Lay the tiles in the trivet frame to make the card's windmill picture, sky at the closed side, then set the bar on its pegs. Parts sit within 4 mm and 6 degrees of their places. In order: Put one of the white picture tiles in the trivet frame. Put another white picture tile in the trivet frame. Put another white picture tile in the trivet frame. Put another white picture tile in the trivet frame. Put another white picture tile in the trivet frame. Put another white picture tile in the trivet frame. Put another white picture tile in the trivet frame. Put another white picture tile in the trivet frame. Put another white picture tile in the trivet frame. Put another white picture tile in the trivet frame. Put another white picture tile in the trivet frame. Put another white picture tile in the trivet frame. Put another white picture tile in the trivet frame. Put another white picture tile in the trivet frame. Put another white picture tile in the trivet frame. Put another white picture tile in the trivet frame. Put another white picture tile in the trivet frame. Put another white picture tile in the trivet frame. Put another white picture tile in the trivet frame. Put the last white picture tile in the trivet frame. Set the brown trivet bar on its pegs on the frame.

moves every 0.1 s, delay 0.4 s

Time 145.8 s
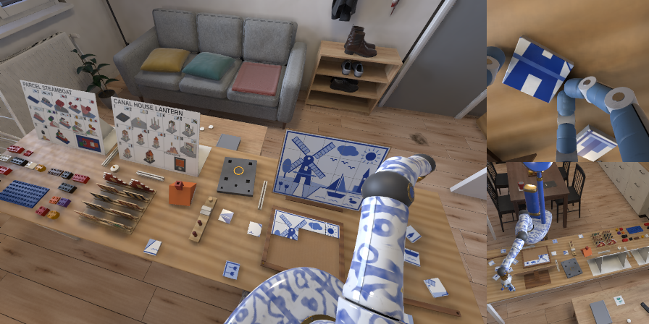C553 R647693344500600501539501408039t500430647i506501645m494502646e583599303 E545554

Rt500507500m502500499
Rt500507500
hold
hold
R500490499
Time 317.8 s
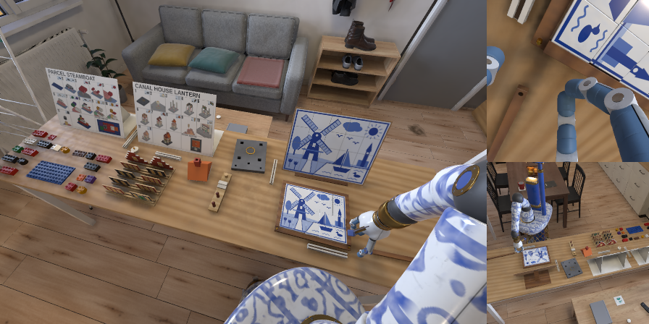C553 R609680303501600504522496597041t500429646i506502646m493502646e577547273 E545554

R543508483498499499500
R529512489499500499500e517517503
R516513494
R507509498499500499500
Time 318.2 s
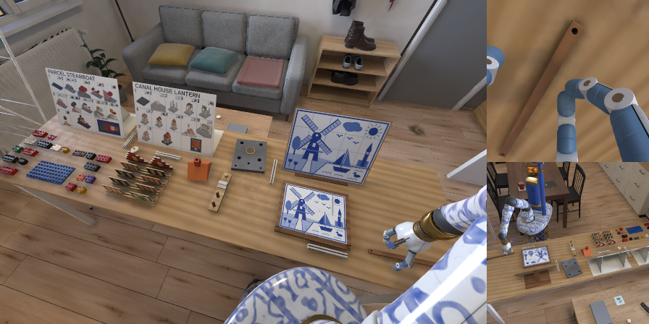C553 R637681291499600498521502598041t500429646i506502646m493502646e594555270 E545554

hold
hold
hold
Rt500507501
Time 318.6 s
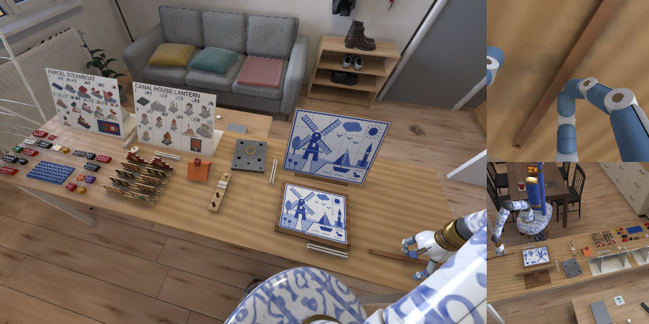C553 R648686287499600497520503598041t500429646i506502646m493502646e599560271 E545554

hold
Rt500507501
Rt500507501
Rt500507501
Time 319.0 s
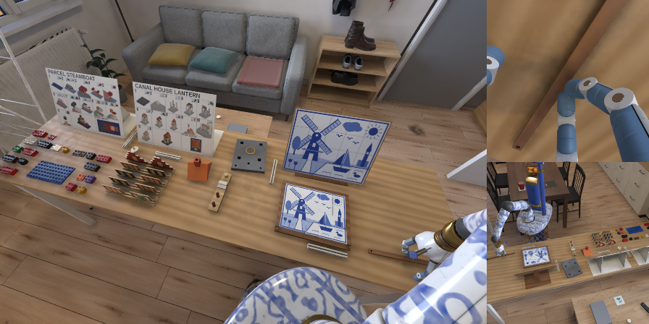C553 R648686287500600496520504598041t500429646i506502646m493502646e599561271 E545554

Rt500507501
Rt500507500
Rt500507500
Rt500507500
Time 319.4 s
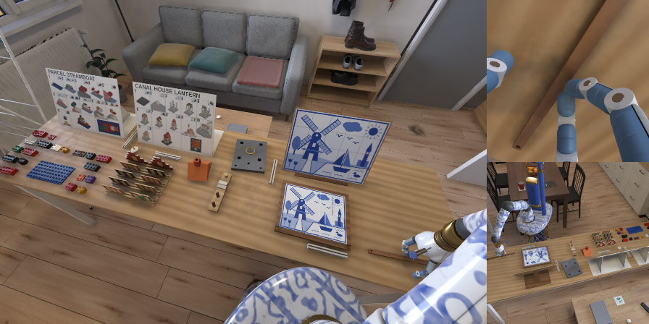C553 R648686287500600496520504598034t500439648i506502646m493502646e599561271 E545554

Rt500507500
Rt500507500
Rt500507500
R501500500t500505499
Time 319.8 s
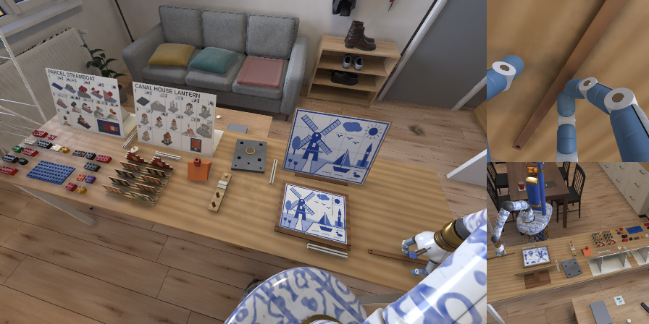C553 R648686287500600496520504598029t500447648i506502646m493502646e599561271 E545554

R506502502499501501500t500503499
R511505504497502501500t500502499
R512507504t500502499
R509506503t500502499
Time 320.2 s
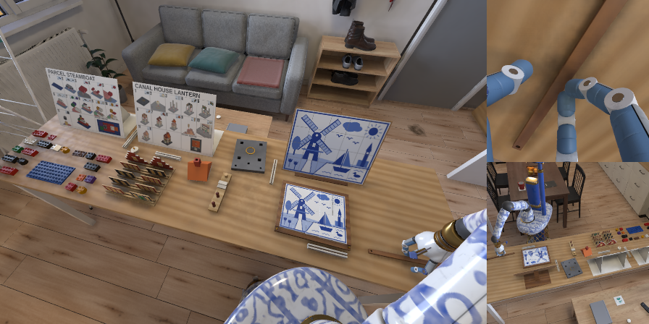C553 R648686287500600496520504598022t500456648i506502646m493502646e600561271 E545554

R505507501
R501508500
R500506500
hold
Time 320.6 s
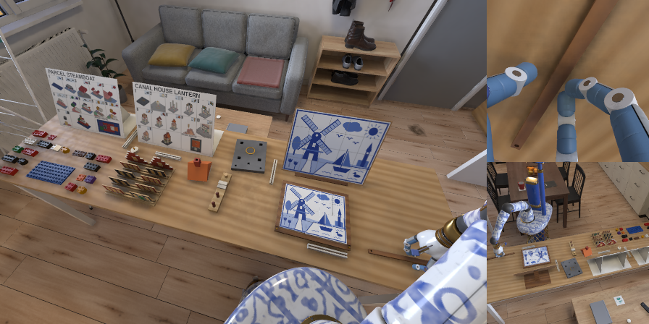C553 R652688288498600493522507597020t500459647i506502646m493502646e601565273 E545554

hold
hold
hold
R500501500
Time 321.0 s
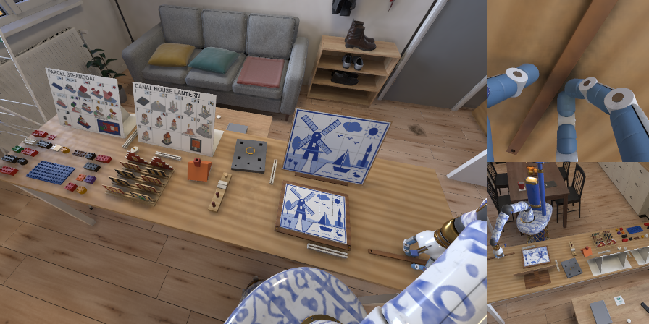C553 R653691288499600493522507597019t500461646i506502646m493502646e603568274 E545554

R500502500
R500502500
R500502500
hold
R500502500
hold
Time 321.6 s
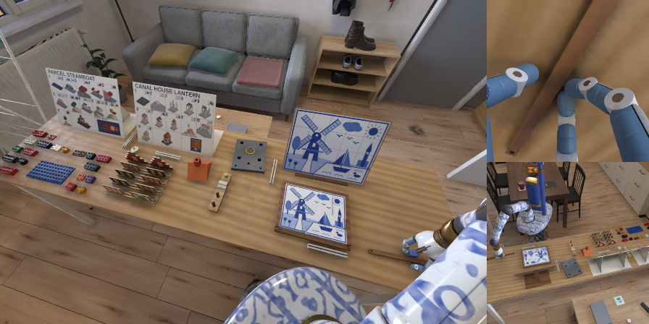C553 R653692288499600494522507597019t500461646i506502646m493502646e603568274 E545554

R500502500
R500500500
Rm501500500
hold
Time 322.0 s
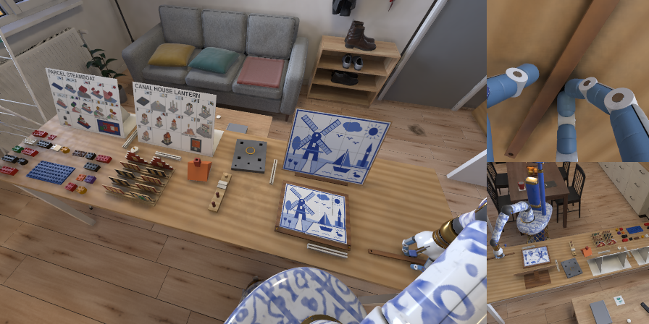C553 R653693288499600494522507597019t500461646i506502645m493502645e604568274 E545554

hold
hold
Ri496499498
R500500499
R500499499
hold
hold
Ri496499498
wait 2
Rt500501501
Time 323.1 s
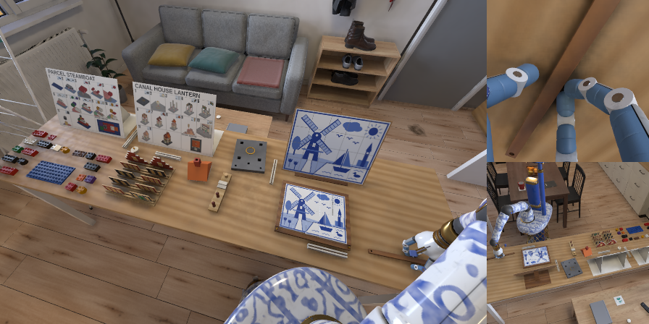C553 R653692288499600494522507597019t500461647i505502645m492502646e604568274 E545554

hold
Rt500501501
Rt500502501
Rt500502501
Rt500503500
Rt500504500
Rt500504500
Rt500504500
Rt500504500
Rt500504500
Rt500504500
Rt500505499
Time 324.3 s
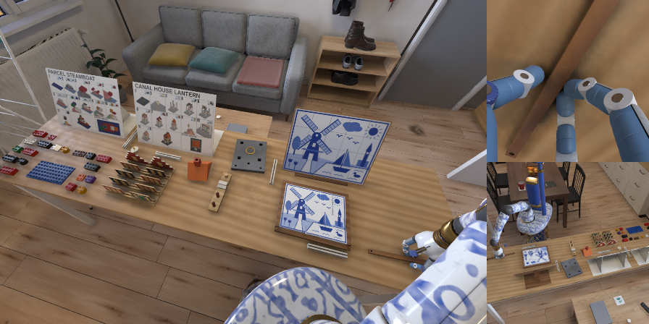C553 R653692288499600494522507597016t500466648i505502645m492502646e604568274 E545554

Rt500505499
Rt500506498
Rt500506498
Rt500506498m503500499
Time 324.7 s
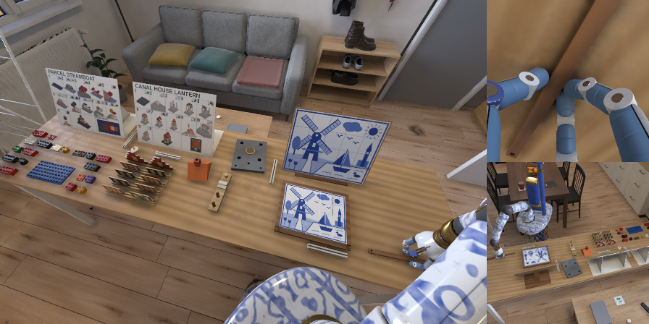C553 R653692288499600494522507597012t500471648i505502645m492502646e604568274 E545554

hold
hold
Rt500505499
hold
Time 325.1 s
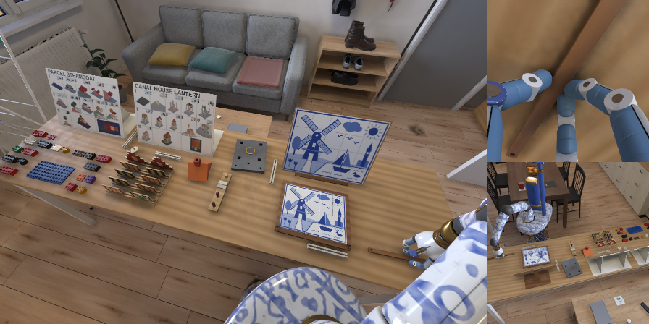C553 R653692288499600494522507597011t500474647i505503645m492503647e604568274 E545554

hold
Rt500506498
hold
hold
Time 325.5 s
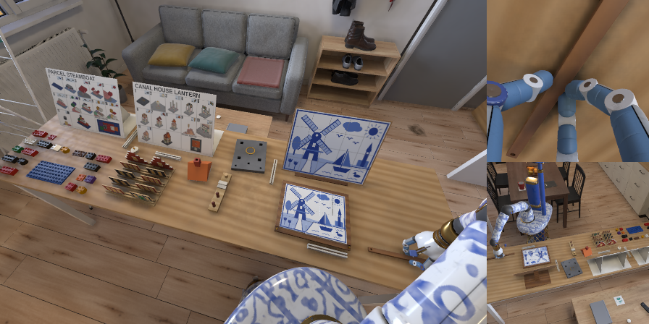C553 R653692288499600494522507597010t500475647i505503645m492504647e604568274 E545554

R495490501
R487479502
R470474506501500500500
R453477509502501500500
